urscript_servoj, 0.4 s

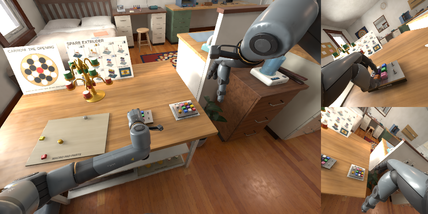R joints 59 70 -25 118 -110 97 -129, 493 -154 1142, 0 0 -100, 100 0 0, 96, tips 17 -13 122, 29 106 124, 6 107 125, -18 107 121. L joints 20 39 -58 107 -28 -82 100, 569 154 846, 45 12 -89, -78 -44 -45, 8, tips 17 -29 123, 25 -63 125, 6 -44 75, -13 -40 66. Torso joints 649. Camera 131 5 1405, 69 5 -72, 7 -100 0
servoj([1.0210, 1.2300, -0.4277, 2.0643, -1.9191, 1.6906, -2.2509]) # right
rq_move(0) # right
set_thumb([0.017, -0.013, 0.122]) # right
set_index([0.029, 0.106, 0.124]) # right
set_middle([0.006, 0.107, 0.125]) # right
set_ring([-0.018, 0.107, 0.121]) # right
servoj([0.3545, 0.6739, -1.0111, 1.8672, -0.4824, -1.4384, 1.7415]) # left
rq_move(234) # left
set_thumb([0.017, -0.029, 0.123]) # left
set_index([0.025, -0.063, 0.125]) # left
set_middle([0.006, -0.044, 0.075]) # left
set_ring([-0.013, -0.040, 0.066]) # left
set_torso([0.649])

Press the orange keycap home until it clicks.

servoj([0.3592, 0.6724, -1.0064, 1.8586, -0.4759, -1.4316, 1.7392]) # left
rq_move(232) # left
set_index([0.025, -0.064, 0.125]) # left
set_ring([-0.013, -0.040, 0.067]) # left
